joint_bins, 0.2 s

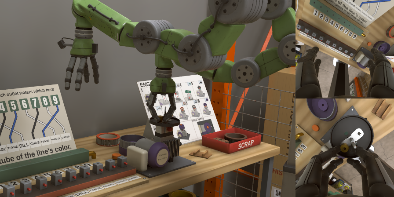R joints -1 -32 78 60 130 135 -79, 441 -191 192, 0 0 -100, -87 -50 0, 17, tips 19 -16 147, 18 17 147, -18 13 146, -18 -12 146. L joints -15 34 52 23 125 141 -122, 627 52 330, 0 0 -100, 14 -99 0, 126, tips 18 74 147, 18 -74 147, -18 -74 147, -18 74 147. Torso joints 840. Base. Camera -259 1416 635, 42 -88 -21, -90 -44 5

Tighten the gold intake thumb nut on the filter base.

127 142 111 136 122 137 202 0 128 136 124 128 116 122 128 116 122 128 139 122 128 128 128 128 128 128 128 255 128 128 128 128 128 128 128 128 128 128 128 128 128 128 128 128
